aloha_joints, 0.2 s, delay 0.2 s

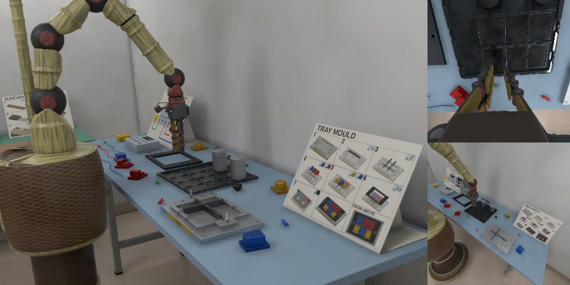R joints 5 7 35 103 0 35 -10, 509 -38 944, -1 0 -100, 10 -100 0, 22. Torso joints 252. Base. Camera -10 -1778 1376, 35 91 -23, 93 -37 -7
[0.080, 0.128, 0.613, 1.801, -0.001, 0.603, -0.175, 0.17, 0.252, 0.000, 0.000, 0.000]

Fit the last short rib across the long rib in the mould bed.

[0.021, 0.235, 0.574, 1.672, 0.000, 0.665, 0.033, 0.23, 0.252, 0.000, 0.000, 0.000]
